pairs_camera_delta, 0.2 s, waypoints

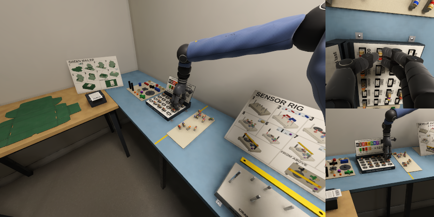R 111 -20 799, -6 81 58, -75 34 -57, 5, tips 0 -13 176, 15 14 178, -15 14 178. Camera 539, 0 -78 -62

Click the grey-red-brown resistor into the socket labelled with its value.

position x=-1 y=-7 z=-5 rotation rx=+0.1 ry=-0.1 rz=+0.1 grip=+3 thumb thumb_x=+0 thumb_y=-2 thumb_z=+0 index index_x=+0 index_y=+3 index_z=-1 middle middle_x=+0 middle_y=+3 middle_z=-1
